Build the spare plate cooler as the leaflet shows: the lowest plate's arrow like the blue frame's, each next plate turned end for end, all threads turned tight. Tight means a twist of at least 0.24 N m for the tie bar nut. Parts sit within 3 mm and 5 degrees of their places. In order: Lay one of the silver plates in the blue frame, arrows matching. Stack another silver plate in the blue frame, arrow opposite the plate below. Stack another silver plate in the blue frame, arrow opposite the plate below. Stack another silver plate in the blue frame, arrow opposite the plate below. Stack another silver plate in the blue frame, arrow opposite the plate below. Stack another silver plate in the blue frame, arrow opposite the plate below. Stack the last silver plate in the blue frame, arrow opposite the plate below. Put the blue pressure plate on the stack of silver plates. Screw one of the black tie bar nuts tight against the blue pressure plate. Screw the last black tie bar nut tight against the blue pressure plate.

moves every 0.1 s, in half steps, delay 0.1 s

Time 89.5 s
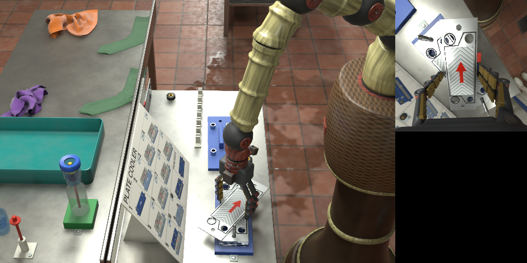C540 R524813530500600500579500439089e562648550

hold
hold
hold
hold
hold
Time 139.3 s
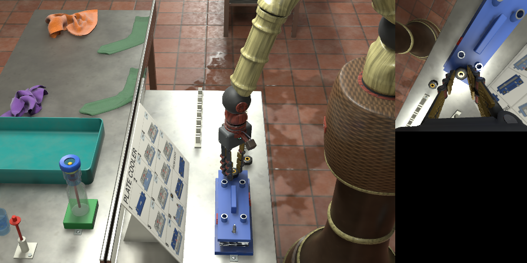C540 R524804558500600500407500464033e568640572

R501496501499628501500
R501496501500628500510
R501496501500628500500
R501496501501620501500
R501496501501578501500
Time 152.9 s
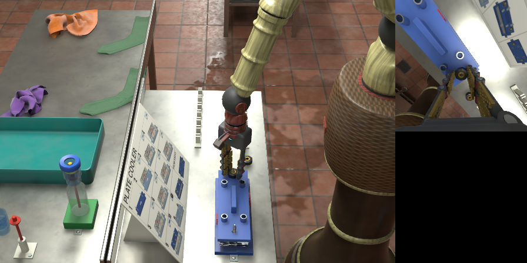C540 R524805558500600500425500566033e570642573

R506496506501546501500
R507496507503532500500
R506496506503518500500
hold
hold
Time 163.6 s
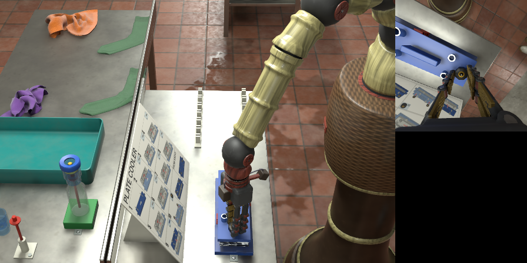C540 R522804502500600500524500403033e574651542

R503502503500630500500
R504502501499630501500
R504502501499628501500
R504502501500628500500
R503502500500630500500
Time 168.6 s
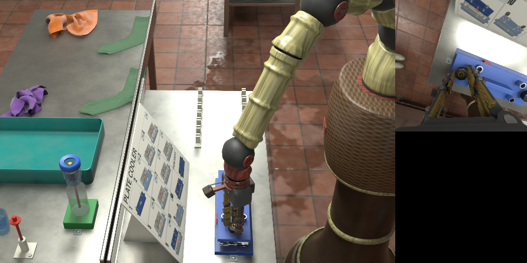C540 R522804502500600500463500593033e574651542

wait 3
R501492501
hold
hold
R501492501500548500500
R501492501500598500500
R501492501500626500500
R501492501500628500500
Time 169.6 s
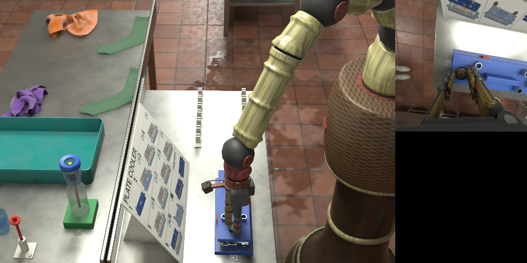C540 R522804502500600500505500600033e574651542

R501492501500628500500
R501492501500628500500
R501492501500628500500
R503492503500628500500
R503492503500626500500
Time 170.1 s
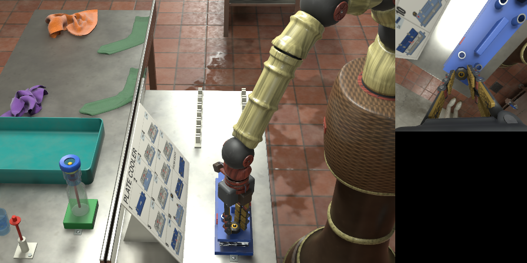C540 R522804502500600500591500541033e574651542

R503492503500626500500
R504492501500628500500
R504492501500628500500
R503492500500628500500
R503492500500628500500
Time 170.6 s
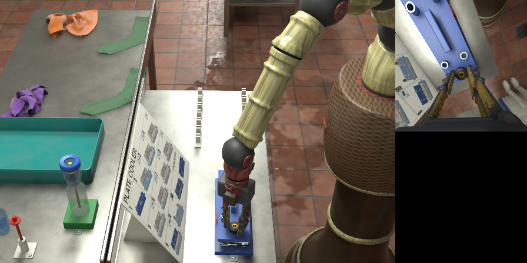C540 R522804502500600500578500438033e574651542

R503492500500628500500
R503492500499628501500
R503492500499628501500
R503492500500628500500
R503492500500628500500
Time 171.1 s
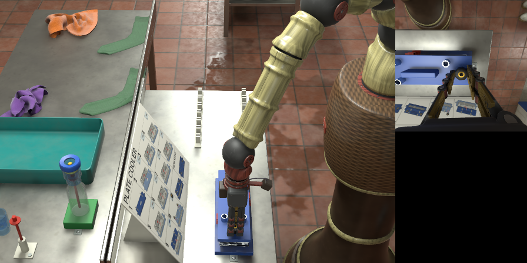C540 R522804502499600500479500402033e575652542

R503492500499628501500
R503492500499626501500
R503492500500626500500
R503492500499628501500
R501492501499628501511
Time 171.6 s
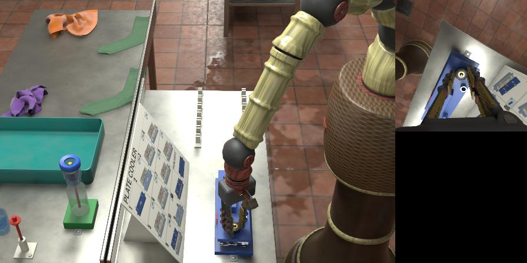C540 R522804502500600500404500474033e575652542

R501492501500628500500
R501492501499620501500
R501492501499580501500
hold
hold
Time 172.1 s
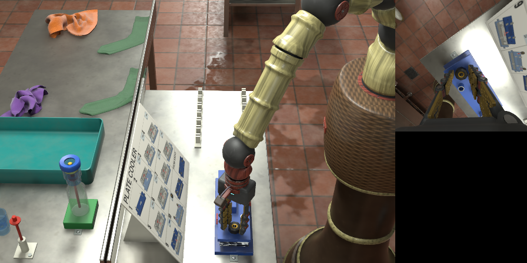C540 R522804502499600500420500559044e575651542

hold
R503498500500500500500
R504496501
hold
hold
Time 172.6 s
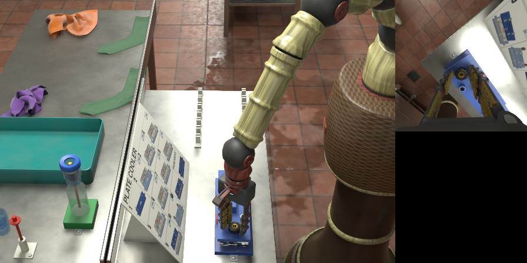C540 R522804502499600500420500560044e575651542

hold
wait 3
R501498501
hold
hold
hold
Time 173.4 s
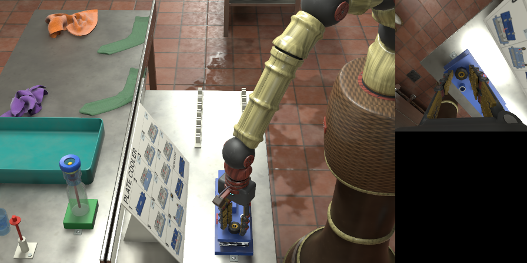C540 R522804502499600500420500560044e575652542

R503482503500480500500
R503470503500456500500
R501472501500420500500
R504488504500392500500
R503496503500374500500
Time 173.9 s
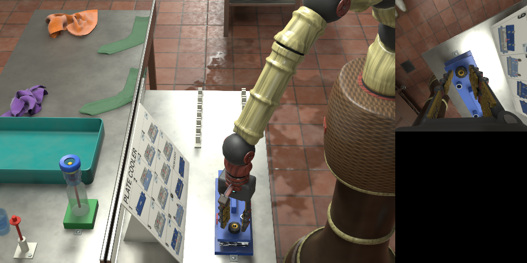C540 R522800502499600500403499525044e576649543

R501496501500370500500
R501496501500370500500
R503496503500370500500
R503496503500370500500
R503496503500370500500
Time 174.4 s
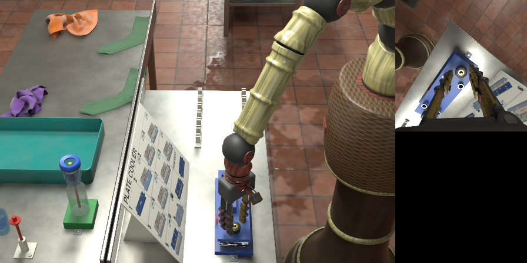C540 R522801502500600500435500424044e576649543

R501496501500372500500
R501496501500372500500
R501496501500370500500
R501496501500370500500
R501496501499370501500
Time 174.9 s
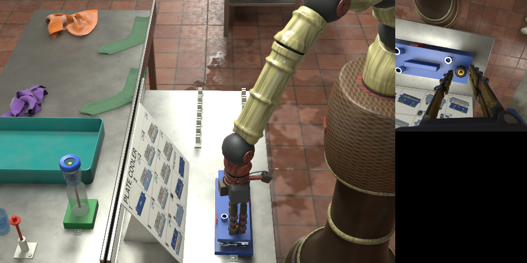C540 R522801502500600500540500408044e576649543

R501496501499370501500
R503496503500370500500
R501496501501370501500
R501496501500370500500
R503496500500372500500
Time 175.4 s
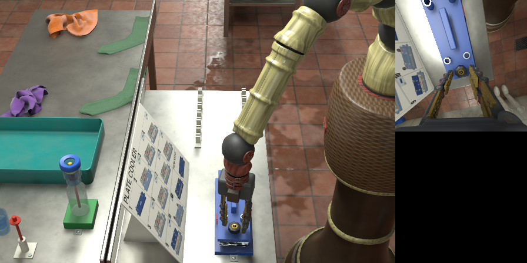C540 R522801502499600500600501496044e576650543

R503496503500372500500
R504496501499370501500
R503496503499370501500
R503496503500370500500
R503496503501370501500
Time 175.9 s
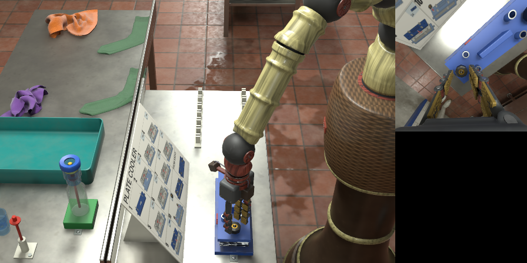C540 R522801502499600500547501588044e576649543

R503500500500376500478
R503510500500402500500
R503520503500432500500
R503516503500464500500
hold
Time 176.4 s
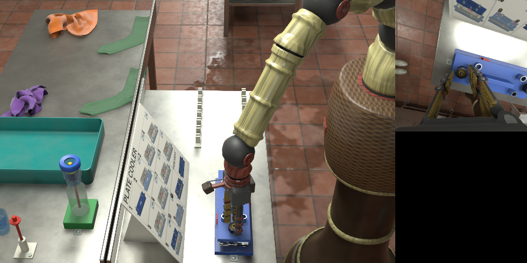C540 R522804502499600500465500594035e575652542

R504500501
hold
hold
hold
hold
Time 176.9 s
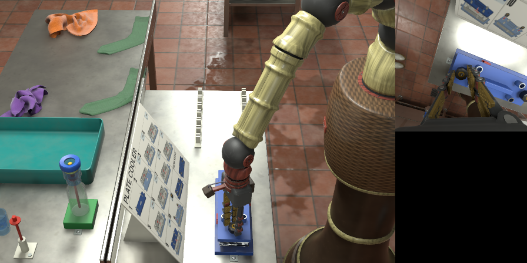C540 R522804502500600500463500593033e575652542

R504500501500550500500
R504500501499598501500
R504500501499628501500
R504500501500630500500
R504500501499630499500
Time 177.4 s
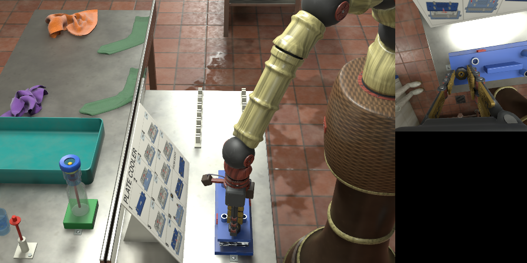C540 R522804502499600500536500593033e575652542

R504500501497630500500
R504500501499630501500
R504500499499630501500
R504500499497630500500
R504500499497630500500
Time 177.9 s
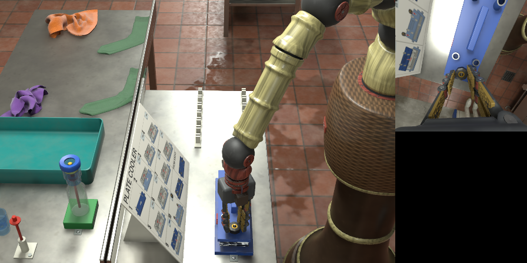C540 R522804502500600501599500510033e575652542

R503500500499630501500
R503500500499630501500
R503500500499630501500
R501500499499630501500
R501500499499630501500
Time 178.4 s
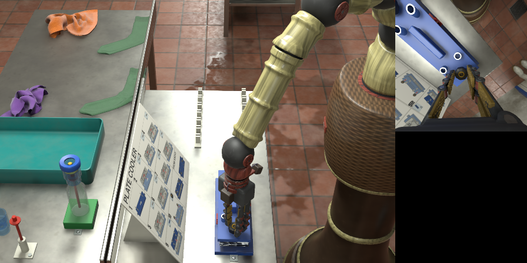C540 R522804502500600500554500416033e575652542

R501500499499630501500
R501500499499630501500
R501500499499630501500
R501500499500630503500
R501500501500630503500
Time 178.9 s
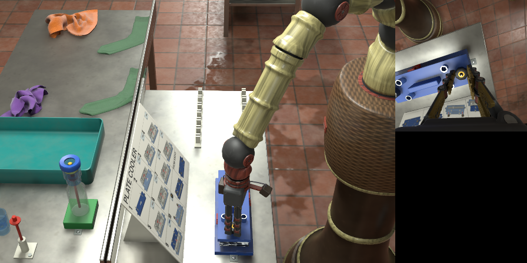C540 R523804502500600500450500413033e575652542

R501500501500630500500
R501500501497630500500
R501500501499630501500
R501500501500630500511
R501500501500630500500
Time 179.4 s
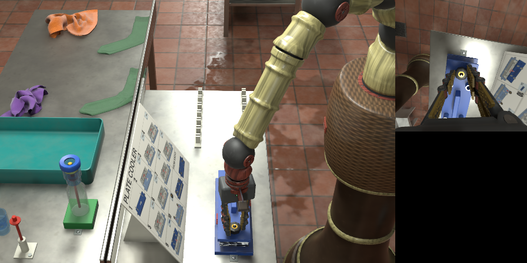C540 R522804502500600500400500505033e575652542

R503500503499622501500
R503500503499582501500
hold
R501494501500506500500
hold
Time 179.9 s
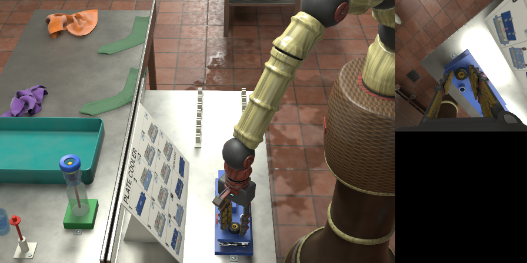C540 R522805502500600500420500560044e575652542

hold
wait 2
R504482501500482500500
R504470501500456500500
R501472501500420500500
R503486503500392500500
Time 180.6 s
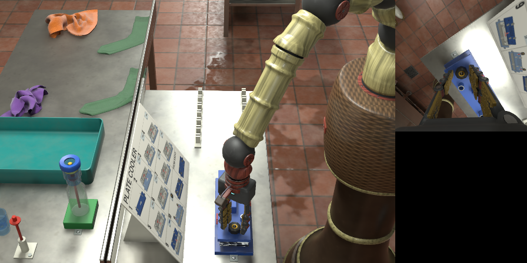C540 R522801502500600500410500543044e576650543

R503496503500374500500
R501498501500370500500
R503498503500370500500
R503496503500370500500
R501496504500370500500
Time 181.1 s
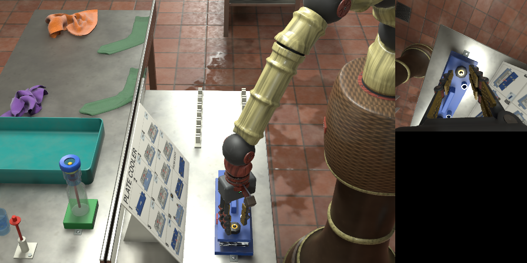C540 R522801502500600500420500441044e576650543

R500496503500370500500
R501496501500372500500
R501496501500372500500
R501496501500370500500
R503496503500370500500
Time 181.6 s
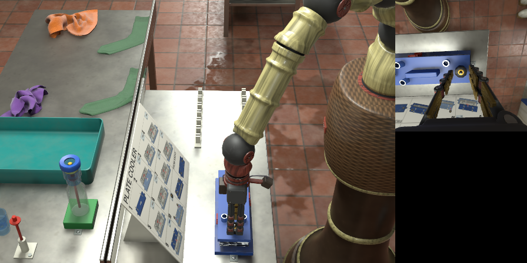C540 R522801502500600500518500402044e576650543

R501496501500370500500
R501496501500370500500
R501496501500370500500
R501496501499370501500
R503496500499370501500
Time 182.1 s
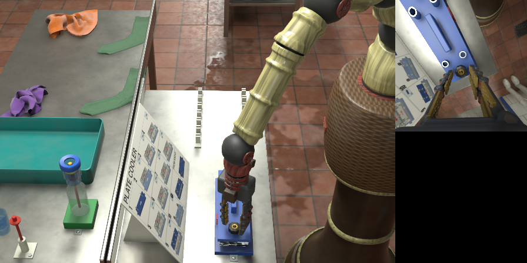C540 R522801502500600500597500474044e576650543

R504496501500370500500
R504496501500372500500
R503496503500372500500
R501496501500370500500
R501496501501370501500
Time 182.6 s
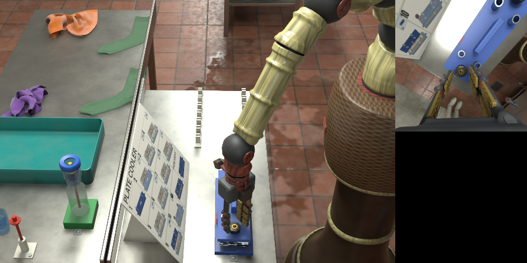C540 R522801502500600500566500575044e576650543

R504496501499370501500
R504498501499376501478
R503508503500400500500
R503520503500432500500
R503518503500466500500
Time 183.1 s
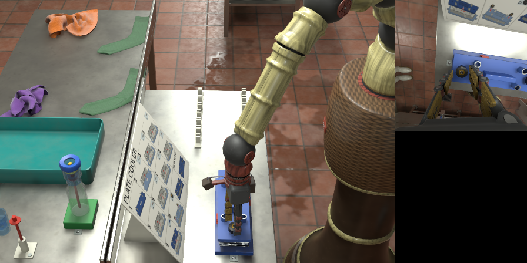C540 R522802502500600500472500596044e575652542

R501506501
hold
R503496500500500500500
hold
hold
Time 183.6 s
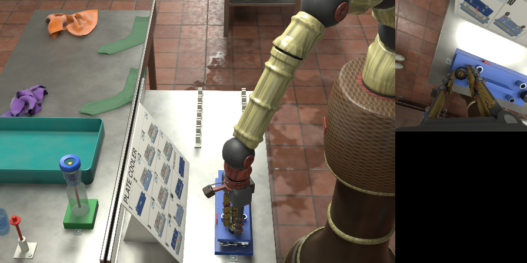C540 R522804502500600500463500593033e575652542

hold
R503496500499550501500
R503496500499598501500
R503496500500626500500
R503496500499628499500
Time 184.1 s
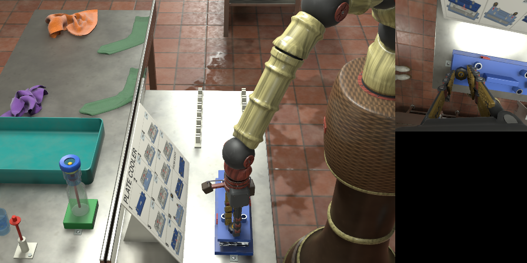C540 R522804502499600500503500600033e575652542

R503496500499630499500
R504496499499630501500
R504496499499630501500
R503496500497630500500
R503496500497630500500
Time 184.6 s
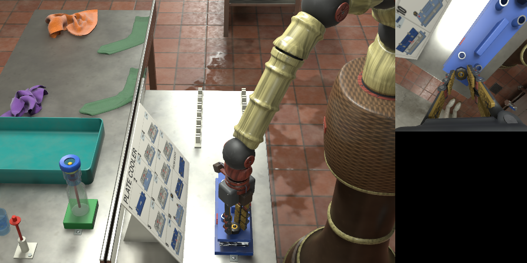C540 R522804502499600501591500542033e575653542

R503496500497630500500
R501496499499630501500
R501496499499630501500
R503496500499630501500
R503496500499630501500
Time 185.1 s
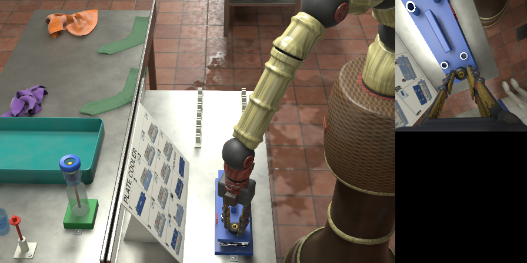C540 R522805502500600501579501438033e575653542

R503496500499630501500
R501496501499630501500
R501496501499630501500
R501496501499630501500
R501496501499628501500
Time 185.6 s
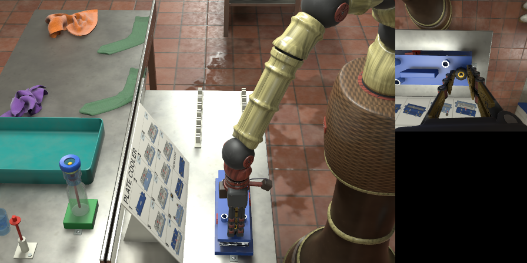C540 R522805502500600500480500402033e575653542

R501496501500628500500
R503496500500628500500
R504496501500628500500
R504496501500628500500
R504496501500628500511
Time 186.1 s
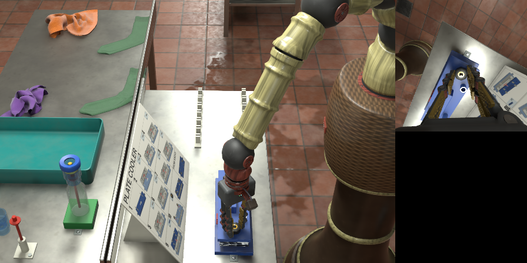C540 R522805502500600500403500474033e575653542

R504496501500628500500
R504496501500620500500
R504496501500578500500
R503496503500532500500
hold
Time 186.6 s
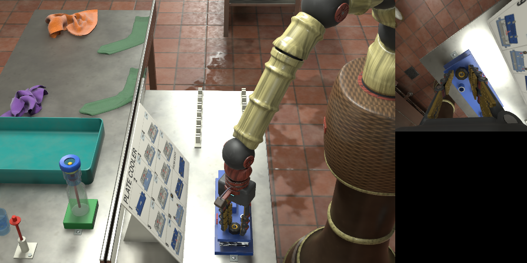C540 R523805502500600500419500559044e575653542

hold
hold
hold
hold
R501484501500482500500
R501472501500456500500
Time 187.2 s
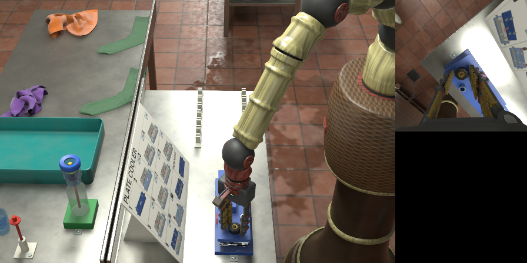C540 R522804502500600500417500556044e575652542

R501472501499420501500
R503486503499392501500
R503496503500376500500
R503498503501370501500
R501498501500370500500
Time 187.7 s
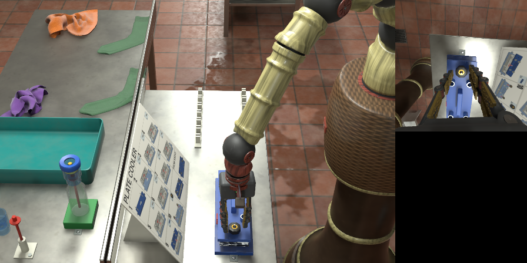C540 R522801502499600500404499471044e576650543

R503496503500370500500
R503496503500372500500
R503496503500372500500
R503496503500370500500
R501496501500370500500
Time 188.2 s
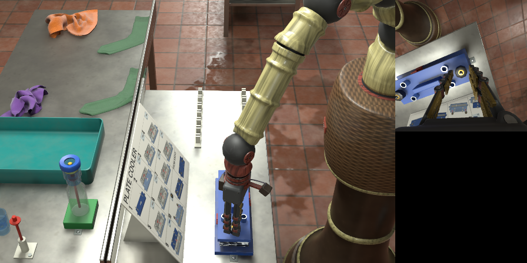C540 R522801502500600500484500401044e576650543

R501496501501370501500
R501496501501372501500
R501496501500372500500
R501496501500370500500
R501496501500370500500
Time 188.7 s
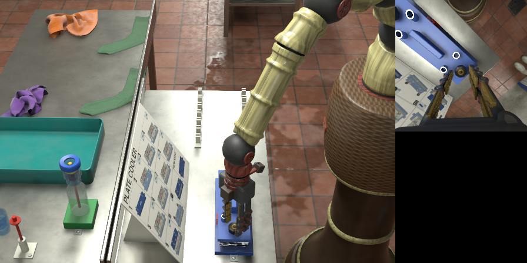C540 R522801502500600500582500443044e576650543

R501498501500376500478
R501510501500402500500
R503520503500432500500
R504518501500464500500
hold
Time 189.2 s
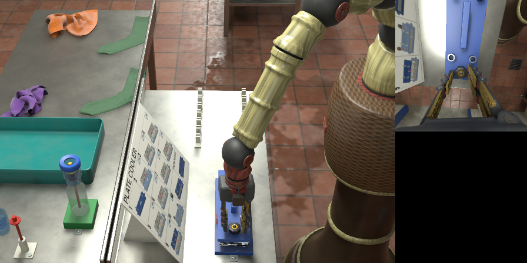C540 R522804502500600500599500514034e575653542

hold
hold
hold
Re483496489
Re483496489
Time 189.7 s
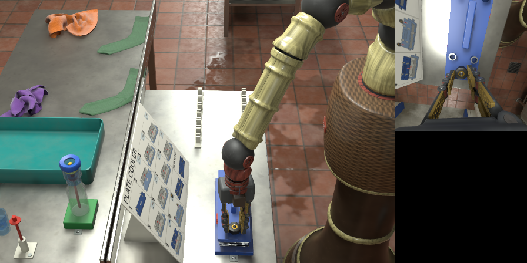C540 R522805502500600500599500515033e575652542

hold
hold
R503498503499544501500
R503498503499588501500
R503498503499614501500
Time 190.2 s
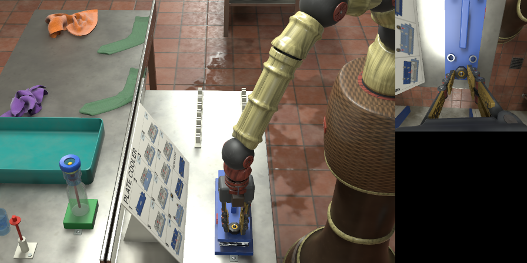C540 R522805502500600500599500487033e574652541

R504498501499616501500
R504498501499616501500
R504498501500616500500
R504498501500616500500
R504498501500616500500
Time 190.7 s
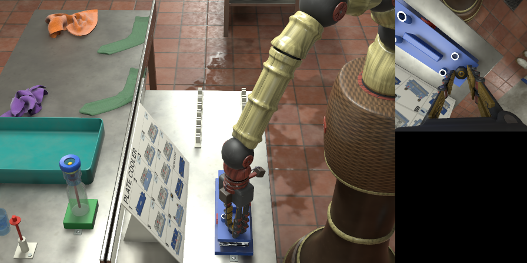C540 R522805502500600500544500410033e574652542

R504498501500616500500
R506498500500612500500
R506498500500600500500
R506498500500588500500
R504498499500580500500
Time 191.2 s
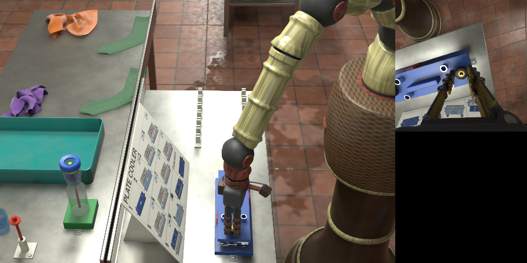C540 R522805502500600500458500409033e574652542

R504498499500578500500
R504498499500576500500
R504498499500576500500
R504498499500578500500
R504498499500578500500
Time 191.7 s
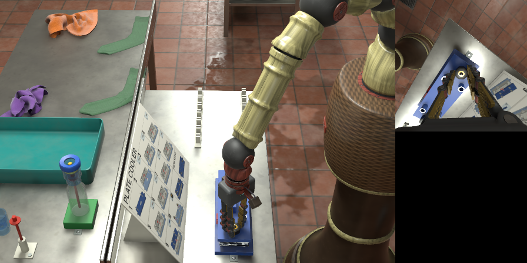C540 R522805502500600500412500453033e574652542

R504498499500578500500
R503498500499576501500
R501498499499576501500
R501498499499572501500
R501498499499552501500
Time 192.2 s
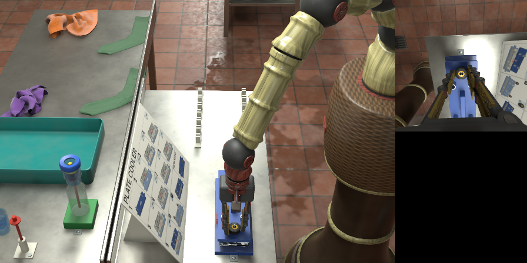C540 R522805502500600500401500515033e574652541

R501498499499526501500
hold
hold
R501498499499522501500
R501498499499540501500
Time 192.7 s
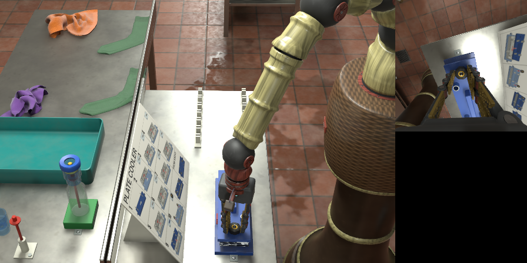C540 R522805502500600500404500529033e574652541

R501498499499550501500
R501498499499548501500
R503498500499534501500
R501498501500520500500
hold
